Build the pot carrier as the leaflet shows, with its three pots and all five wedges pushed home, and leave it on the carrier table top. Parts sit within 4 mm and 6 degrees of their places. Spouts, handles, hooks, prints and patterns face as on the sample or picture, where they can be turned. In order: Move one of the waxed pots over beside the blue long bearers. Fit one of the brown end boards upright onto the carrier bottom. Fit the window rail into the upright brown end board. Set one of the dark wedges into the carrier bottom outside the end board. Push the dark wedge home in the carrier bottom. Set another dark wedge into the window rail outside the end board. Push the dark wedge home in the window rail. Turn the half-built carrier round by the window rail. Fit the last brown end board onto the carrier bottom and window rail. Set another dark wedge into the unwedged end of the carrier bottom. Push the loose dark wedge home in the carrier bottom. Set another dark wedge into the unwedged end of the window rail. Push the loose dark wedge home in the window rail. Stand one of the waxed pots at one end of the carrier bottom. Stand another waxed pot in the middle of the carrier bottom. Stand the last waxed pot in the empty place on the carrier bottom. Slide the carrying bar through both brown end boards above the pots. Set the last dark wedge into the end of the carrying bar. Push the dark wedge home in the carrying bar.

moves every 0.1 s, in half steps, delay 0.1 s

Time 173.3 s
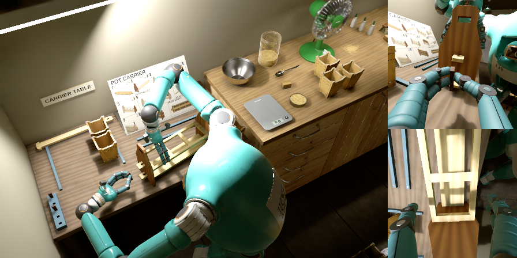C549 R452822503501600500563499422126t500424645i512574647m488574647e472772574 L421837478567504574574496433001t500509644i512490646m488491646e430840379

L527508525498510500500
L520508517
L512506510
hold
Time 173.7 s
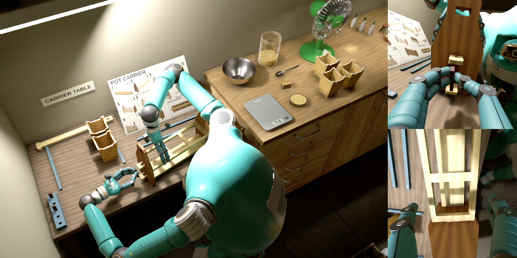C549 R452822503501600500563499422126t500424645i512574647m488574647e472772574 L427839484574505567567495426001t500509644i512490646m488491646e429841385

hold
Lt500473484i500523488
L500500500
hold
L502502504496500496500
L508506514486500488500
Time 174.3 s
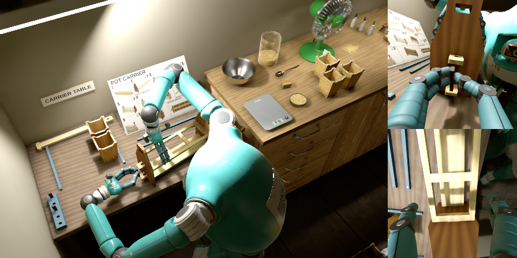C549 R452822503501600500563499422126t500424645i512574647m488574647e472772574 L427839484574505567567495426001t500509644i512490646m488491646e429842385

L512508520482500486500
L514506520484500488500
L514502516490498492500
L512500514494500496500
